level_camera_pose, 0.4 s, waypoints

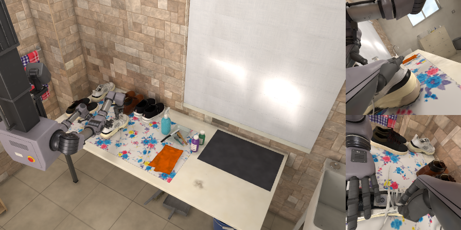R -413 1470 1720, 3 95 -32, -37 31 88, 0, tips 15 38 123, 20 45 124, 5 44 66, -12 42 59, -27 39 54. L -530 1545 1637, 41 86 -30, -83 49 27, 29, tips 56 -104 74, 30 -142 98, 5 -153 102, -20 -144 98, -44 -122 85. Base. Camera 2333, 1 64 77, 100 -2 0
R397867680503595468463531588000t500500500i500500500m500500500r500500500l500500500 L368886659541586470417549527029t500500500i500500500m500500500r500500500l500500500 B500500500

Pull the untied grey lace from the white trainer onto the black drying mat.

R399860679496597474478525594000t502506498i499493497m500501500l500499500 L366890658535588470414543526014t491497500i498514513r501503503l500502501
